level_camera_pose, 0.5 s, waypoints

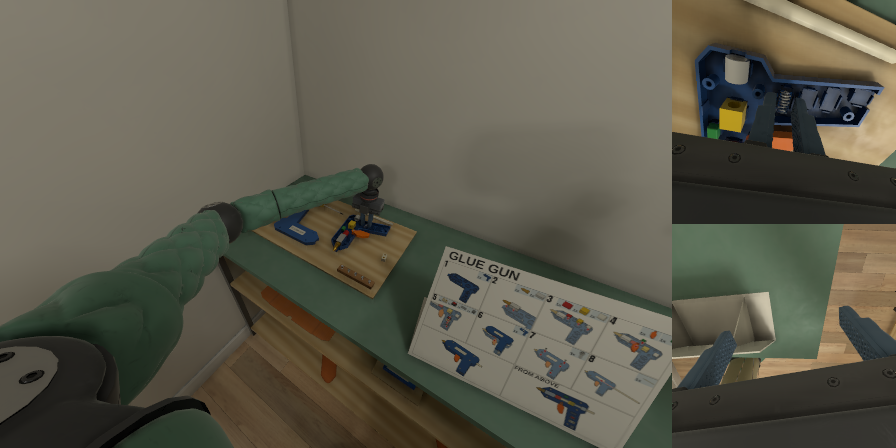R 721 313 272, 0 100 0, 94 0 -34, 110. L 117 644 759, 0 100 0, 88 0 -47, 18. Base. Head 20 40. Camera 1480, 0 65 76, 100 1 0
R680578318500600500594500466110 L529661440500600500588500453018 B500500500 E500500

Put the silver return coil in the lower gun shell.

L529659439500600500588500453000
